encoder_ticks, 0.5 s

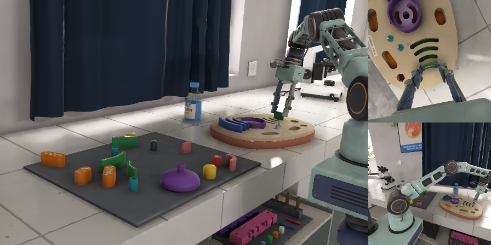R joints 42 59 -16 48 23 83 -130, 492 -443 78, 5 20 -98, 96 -27 0, 47. Torso joints 437. Base. Camera -204 952 400, 63 -73 -25, -75 -66 5
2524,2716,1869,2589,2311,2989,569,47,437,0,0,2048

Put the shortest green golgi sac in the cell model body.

2524,2722,1871,2597,2311,2976,566,37,437,0,0,2048
